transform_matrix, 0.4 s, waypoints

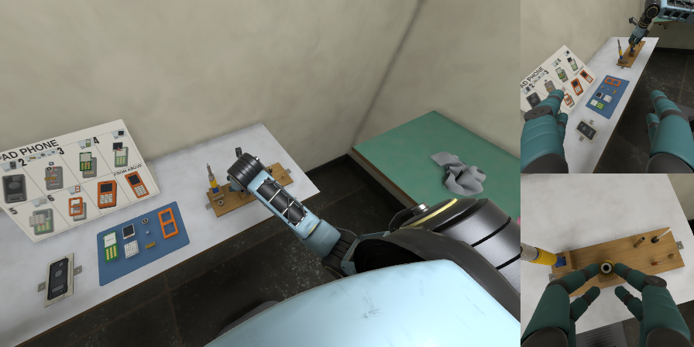R 508 -179 120, 46 -13 -88, -24 -97 2, 16, tips 19 -17 131, 19 16 132, -19 19 131, -19 -18 131. L 321 367 367, 56 -62 -55, -82 -50 -27, 112, tips 19 66 131, 19 -66 131, -19 -66 131, -19 66 131. Base. Head -28 52. Camera 118 -34 703, 54 -29 -79, -48 -88 0
right matrix: 0.852 -0.242 0.464 0.508 -0.203 -0.970 -0.132 -0.179 0.482 0.019 -0.876 0.120; gripper: 0.016; thumb: 0.019 -0.017 0.131; index: 0.019 0.016 0.132; middle: -0.019 0.019 0.131; ring: -0.019 -0.018 0.131
left matrix: 0.104 -0.822 0.559 0.321 -0.606 -0.498 -0.620 0.367 0.788 -0.275 -0.551 0.367; gripper: 0.112; thumb: 0.019 0.066 0.131; index: 0.019 -0.066 0.131; middle: -0.019 -0.066 0.131; ring: -0.019 0.066 0.131
base: 0.000 0.000 0.000
head: -0.496 0.912

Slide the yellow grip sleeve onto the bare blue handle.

right matrix: 0.851 -0.244 0.465 0.508 -0.204 -0.970 -0.135 -0.180 0.483 0.020 -0.875 0.112; gripper: 0.001; thumb: 0.019 -0.009 0.129; index: 0.019 0.004 0.128; middle: -0.019 0.019 0.132; ring: -0.019 -0.019 0.132
left matrix: 0.103 -0.822 0.560 0.321 -0.607 -0.498 -0.619 0.366 0.788 -0.276 -0.550 0.367
